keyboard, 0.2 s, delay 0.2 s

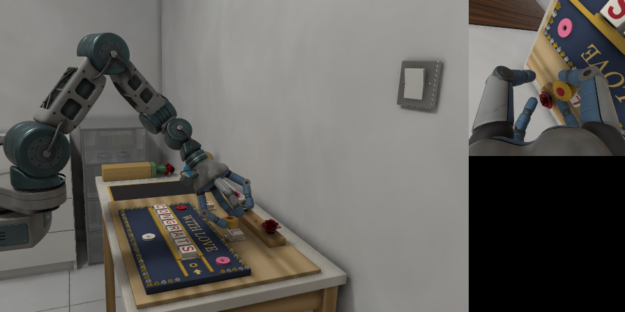R 17 372 965, 62 72 -31, -13 49 86, 65, tips 0 -41 157, 42 0 158, 0 43 157, -41 0 157. Camera 484, 1 22 97, 100 -3 0

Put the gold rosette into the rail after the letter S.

> a26 f1 s42 e12 x4
